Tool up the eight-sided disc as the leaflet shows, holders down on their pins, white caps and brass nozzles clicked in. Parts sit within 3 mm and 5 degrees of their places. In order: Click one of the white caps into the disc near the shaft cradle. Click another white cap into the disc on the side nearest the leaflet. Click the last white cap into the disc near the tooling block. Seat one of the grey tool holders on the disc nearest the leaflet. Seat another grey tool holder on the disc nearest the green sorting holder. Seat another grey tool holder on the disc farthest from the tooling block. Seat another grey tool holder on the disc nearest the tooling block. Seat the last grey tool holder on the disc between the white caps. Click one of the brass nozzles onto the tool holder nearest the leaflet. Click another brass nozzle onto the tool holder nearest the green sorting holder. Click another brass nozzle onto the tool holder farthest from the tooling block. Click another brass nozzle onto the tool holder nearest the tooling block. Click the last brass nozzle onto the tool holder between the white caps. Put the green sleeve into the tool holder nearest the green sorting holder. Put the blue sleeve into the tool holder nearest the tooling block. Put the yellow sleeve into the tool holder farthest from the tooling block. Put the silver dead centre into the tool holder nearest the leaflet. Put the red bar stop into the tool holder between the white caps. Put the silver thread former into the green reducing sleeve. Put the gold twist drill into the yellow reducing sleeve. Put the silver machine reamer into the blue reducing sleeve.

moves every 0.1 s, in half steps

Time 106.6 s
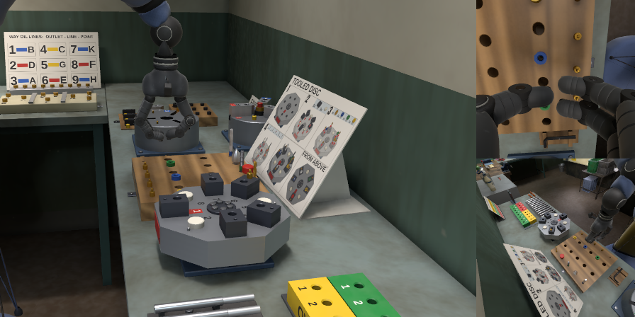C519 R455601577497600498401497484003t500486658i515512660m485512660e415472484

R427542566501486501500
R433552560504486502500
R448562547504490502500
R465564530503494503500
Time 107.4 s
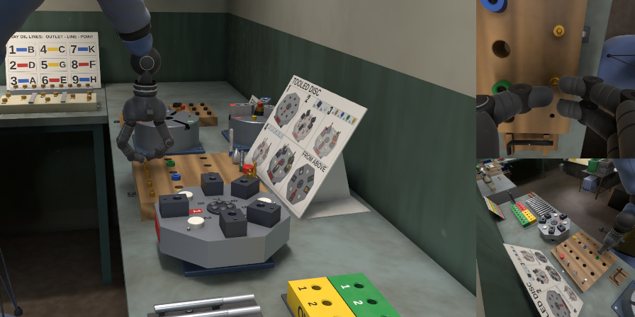C519 R442620589497600499403497474003t500486658i515512660m485512660e430475498

hold
R499500501
R499502501
R499506501
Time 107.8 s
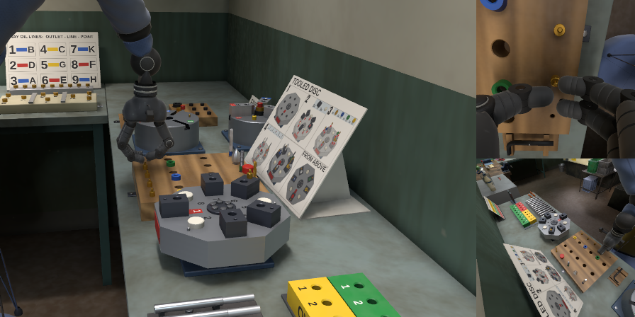C519 R442620589497600499403497474003t500486658i515512660m485512660e430475498

R497510500
R497510500
R497506500
hold
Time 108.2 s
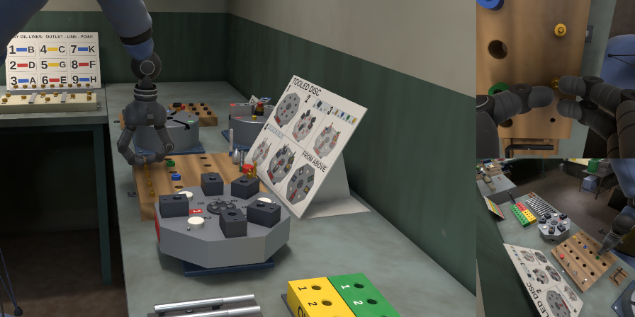C519 R442622589497600499403497474003t500486658i515512660m485512660e431476499

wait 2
Rt500505501i500495500m500495500
hold
Rm500495500
Rt500499499i500500499m500500499
